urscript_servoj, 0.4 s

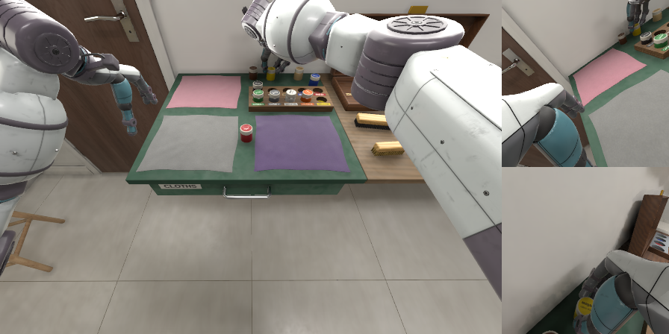R joints 127 7 -97 42 -125 78 -66, 1093 -77 846, 31 14 -94, 41 -91 -1, 30, tips 21 29 153, 30 78 155, 6 80 155. L joints 71 47 -12 123 46 -103 32, 698 321 896, 0 0 -100, -100 0 0, 119, tips 21 13 152, 30 -130 154, 6 -130 154. Torso joints 276. Base. Camera 254 1 1218, 62 1 -79, 2 -100 0
servoj([2.2097, 0.1213, -1.6959, 0.7376, -2.1868, 1.3606, -1.1509]) # right
rq_move(191) # right
set_thumb([0.021, 0.029, 0.153]) # right
set_index([0.030, 0.078, 0.155]) # right
set_middle([0.006, 0.080, 0.155]) # right
servoj([1.2462, 0.8135, -0.2162, 2.1522, 0.8034, -1.7921, 0.5651]) # left
rq_move(0) # left
set_thumb([0.021, 0.013, 0.152]) # left
set_index([0.030, -0.130, 0.154]) # left
set_middle([0.006, -0.130, 0.154]) # left
set_torso([0.276])
set_base([0.000, 0.000, 0.0000])

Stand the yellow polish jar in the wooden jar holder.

servoj([2.2183, 0.1236, -1.6935, 0.7425, -2.1834, 1.3681, -1.1541]) # right
rq_move(223) # right
set_thumb([0.022, 0.041, 0.150]) # right
set_index([0.030, 0.071, 0.153]) # right
set_middle([0.006, 0.076, 0.154]) # right
